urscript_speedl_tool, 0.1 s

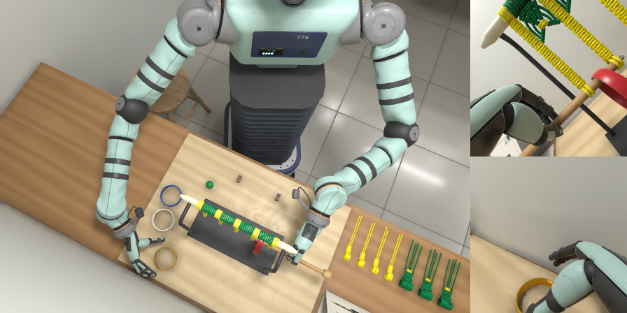R -231 1032 17, 73 66 -19, -20 -7 -98, 81, tips 12 -11 103, 18 89 104, 3 89 105. L 155 958 19, -25 83 -50, 37 56 75, 7, tips 13 -31 104, 18 -50 106, 4 -51 105. Base. Camera 1895, 0 95 30, 100 0 0

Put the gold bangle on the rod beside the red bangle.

speedl(in_tool([-0.014, 0.007, 0.028, 0.00, 0.00, 0.00]), a=5) # right
rq_move(0) # right
set_thumb([0.000, 0.000, 0.000]) # right
set_index([0.000, 0.000, 0.000]) # right
set_middle([0.000, 0.000, 0.000]) # right
speedl(in_tool([0.000, 0.000, 0.000, 0.00, 0.00, 0.00]), a=5) # left
rq_move(255) # left
set_thumb([0.000, 0.000, 0.000]) # left
set_index([0.000, 0.000, 0.000]) # left
set_middle([0.000, 0.000, 0.000]) # left
set_base([0.000, 0.000, 0.00])
